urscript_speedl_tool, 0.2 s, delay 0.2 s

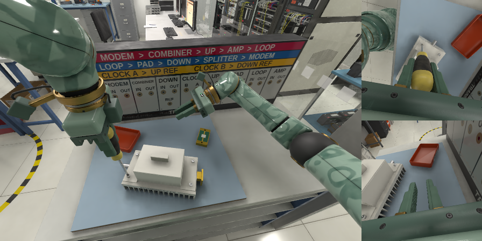R -7 362 409, -86 46 -19, -22 0 98, 20. L -156 269 199, 0 100 0, -17 0 99, 29. Base. Head -7 44. Camera 491, 0 70 72, 100 0 0

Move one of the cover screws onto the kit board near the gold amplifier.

speedl(in_tool([0.000, 0.000, 0.000, 0.00, 0.00, 0.00]), a=5) # right
rq_move(209) # right
speedl(in_tool([0.095, 0.012, -0.102, 0.00, -0.01, 0.02]), a=5) # left
rq_move(255) # left
set_base([0.000, 0.000, 0.00])
set_head([0.00, 0.00])
